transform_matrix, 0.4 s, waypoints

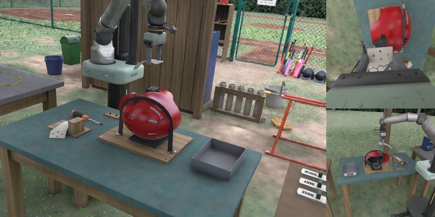R 349 542 362, 0 0 -100, 100 -3 0, 68. Base. Camera 1489 1198 656, -83 -43 -37, -49 87 8
matrix: 0.028 1.000 0.000 0.349 1.000 -0.028 0.001 0.542 0.001 0.000 -1.000 0.362; gripper: 0.068
base: 0.000 0.000 0.000

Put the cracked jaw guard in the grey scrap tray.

matrix: 0.027 1.000 0.000 0.349 1.000 -0.027 0.000 0.542 0.000 0.000 -1.000 0.361; gripper: 0.058
base: -0.001 0.042 0.000
